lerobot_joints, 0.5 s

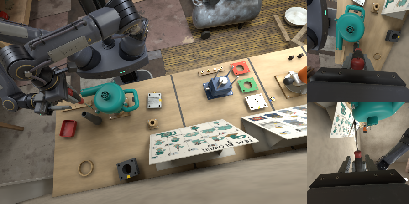R joints 45 24 31 112 60 70 -131, 418 -118 331, 18 98 -7, -98 18 -1, 45. L joints -26 47 40 57 -38 102 -25, 426 -72 375, -1 0 -100, 99 12 -1, 31. Torso joints 526. Base. Camera 714 242 888, -36 -3 -93, 19 98 -10
{"right_j1.pos": 44.7, "right_j2.pos": 24.0, "right_j3.pos": 31.2, "right_j4.pos": 111.6, "right_j5.pos": 59.7, "right_j6.pos": 70.1, "right_j7.pos": -131.1, "right_grip.pos": 41, "left_j1.pos": -25.7, "left_j2.pos": 47.5, "left_j3.pos": 40.3, "left_j4.pos": 57.5, "left_j5.pos": -38.4, "left_j6.pos": 101.7, "left_j7.pos": -24.5, "left_grip.pos": 29, "t1.pos": 525.7, "forward.pos": 0.0, "left.pos": 0.0, "turn_left.pos": 0.0}

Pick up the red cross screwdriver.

{"right_j1.pos": 51.7, "right_j2.pos": 22.1, "right_j3.pos": 27.7, "right_j4.pos": 106.4, "right_j5.pos": 54.5, "right_j6.pos": 82.2, "right_j7.pos": -129.0, "right_grip.pos": 41, "left_j1.pos": -28.3, "left_j2.pos": 45.7, "left_j3.pos": 33.3, "left_j4.pos": 58.0, "left_j5.pos": -33.9, "left_j6.pos": 99.5, "left_j7.pos": 13.5, "left_grip.pos": 0, "t1.pos": 524.7, "forward.pos": 0.2, "left.pos": 0.2, "turn_left.pos": 0.0}
